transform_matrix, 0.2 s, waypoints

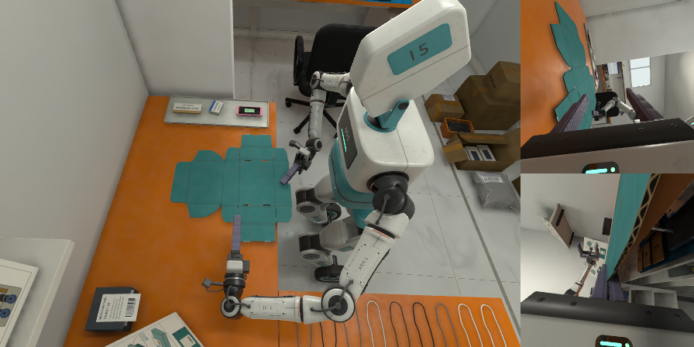R 311 -20 758, 59 81 1, 1 0 -100, 3. L 492 224 872, 0 -100 0, 0 0 100, 90. Base. Camera 461 603 1793, -4 -54 -84, -100 -1 5
right matrix: 0.810 0.008 0.586 0.311 -0.586 0.001 0.811 -0.020 0.005 -1.000 0.006 0.758; gripper: 0.003
left matrix: 1.000 -0.001 0.000 0.492 0.000 0.002 -1.000 0.224 0.001 1.000 0.002 0.872; gripper: 0.090
base: 0.000 0.000 0.000

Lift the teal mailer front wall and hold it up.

right matrix: 0.870 0.057 0.489 0.315 -0.490 0.013 0.871 -0.040 0.044 -0.998 0.039 0.784; gripper: 0.000
left matrix: 1.000 0.000 -0.001 0.492 -0.001 -0.001 -1.000 0.224 0.000 1.000 -0.001 0.872; gripper: 0.091
base: 0.000 0.000 -0.001
